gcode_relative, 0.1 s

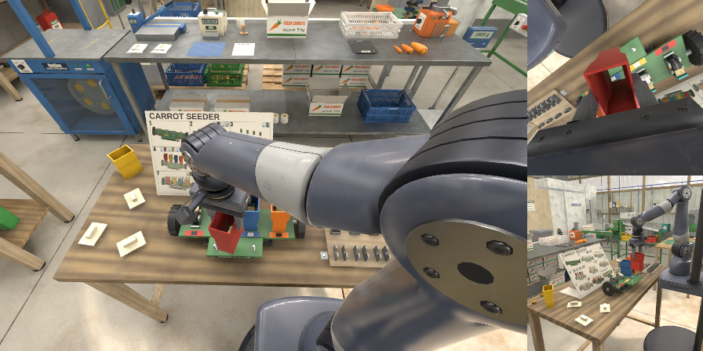R 291 251 230, -1 -1 -100, 27 96 -2, 51. Base. Camera 17 157 716, 65 2 -76, 4 -100 0

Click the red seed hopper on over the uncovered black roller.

G91 G1 X14.3 Y18.8 Z3.0 A0.3 B0.0 C2.3 S41.4
